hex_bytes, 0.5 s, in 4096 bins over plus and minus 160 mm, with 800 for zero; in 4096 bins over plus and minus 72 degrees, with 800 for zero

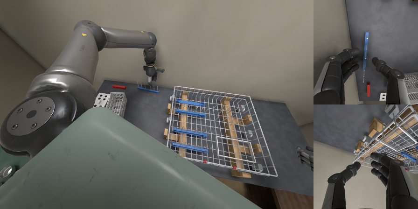R 615 465 61, -13 77 63, -91 16 -38, 25, tips 0 -22 145, 23 20 147, 0 21 146, -23 20 147. L -40 603 593, 1 100 0, -27 0 -96, 29, tips 0 24 145, 23 -23 146, 0 -23 146, -23 -23 147. Base. Camera 731, 0 85 53, 100 0 0

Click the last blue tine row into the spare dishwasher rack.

7FB8047FF800800800CD380080080080080080080080080080080080060A7EFB1C800800800CAE8007D8801800821801800821801800828801800800800
